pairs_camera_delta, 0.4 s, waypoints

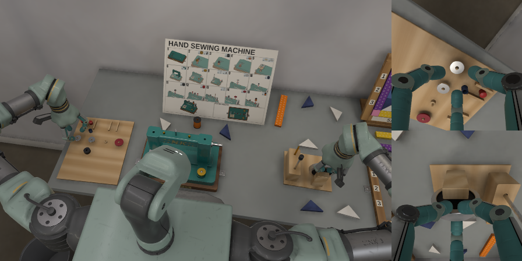R 434 122 1054, 2 43 90, -77 -57 29, 16, tips 0 -15 144, 11 4 143, -17 10 146. L -456 5 1183, -1 56 83, -81 -49 32, 37, tips 0 26 146, 23 -13 146, -23 -13 147. Base. Camera 1047, 1 -56 -83

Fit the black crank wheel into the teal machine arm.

R: position x=+5 y=-29 z=+19 rotation rx=+2.9 ry=+1.5 rz=+1.3 grip=-16 thumb thumb_x=+0 thumb_y=+2 thumb_z=-1 index index_x=-4 index_y=+2 index_z=-1 middle middle_x=+9 middle_y=-5 middle_z=-4 | L: position x=+1 y=+0 z=+0 grip=+1 thumb thumb_x=+0 thumb_y=+0 thumb_z=+0 index index_x=+0 index_y=-1 index_z=+0 middle middle_x=+0 middle_y=+0 middle_z=+0 | base forward=+0 left=+0 turn_left=+0.0
